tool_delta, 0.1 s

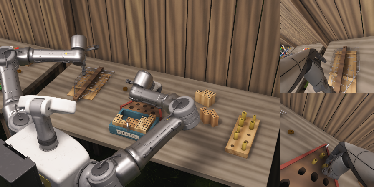R 13 1120 1441, -2 100 2, 53 -1 85, 3, tips 16 36 134, 17 63 135, 7 48 68, -12 47 60. L -359 1016 1611, 0 100 -1, 39 -1 -92, 66, tips 9 5 134, 16 -107 136, 7 -47 80, -11 -44 71. Base. Camera 1188, -3 60 80, 100 4 0

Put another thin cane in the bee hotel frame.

R501499501500500500501t500499500i500501500m500500500r500500500 L500500500t500501500i500500500m500500500r500500500 B500500500
